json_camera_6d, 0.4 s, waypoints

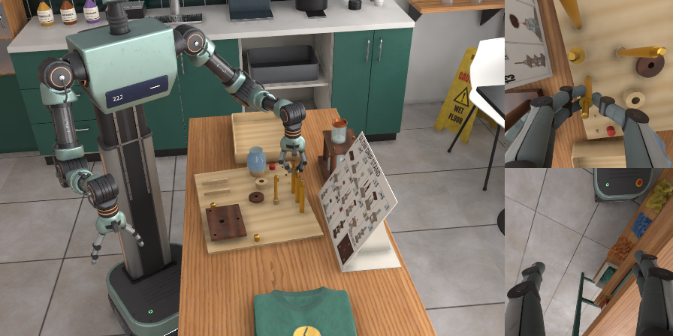R -417 253 1670, 4 83 55, 82 -34 45, 126, tips 0 -75 146, 12 74 147, -12 74 147. L 150 6 2003, 4 84 55, -100 2 5, 6, tips 0 11 144, 12 -12 146, -12 -12 146. Base. Camera 1230, -4 -83 -55
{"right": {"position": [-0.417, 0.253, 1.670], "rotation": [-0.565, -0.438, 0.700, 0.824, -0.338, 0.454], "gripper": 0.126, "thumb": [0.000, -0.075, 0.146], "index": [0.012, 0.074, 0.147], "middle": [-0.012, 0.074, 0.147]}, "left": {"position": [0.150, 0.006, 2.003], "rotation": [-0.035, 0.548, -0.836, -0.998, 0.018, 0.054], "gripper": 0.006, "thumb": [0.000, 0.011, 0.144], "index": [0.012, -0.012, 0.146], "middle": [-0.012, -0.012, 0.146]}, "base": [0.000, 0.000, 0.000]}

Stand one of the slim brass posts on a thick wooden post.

{"right": {"position": [-0.417, 0.253, 1.670], "rotation": [-0.565, -0.437, 0.700, 0.824, -0.339, 0.453], "gripper": 0.126, "thumb": [0.000, -0.075, 0.146], "index": [0.012, 0.074, 0.147], "middle": [-0.012, 0.074, 0.147]}, "left": {"position": [0.151, -0.018, 1.988], "rotation": [-0.035, 0.548, -0.835, -0.998, 0.018, 0.053], "gripper": 0.000, "thumb": [0.000, -0.004, 0.137], "index": [0.012, 0.001, 0.141], "middle": [-0.012, 0.001, 0.140]}, "base": [0.000, 0.000, 0.000]}
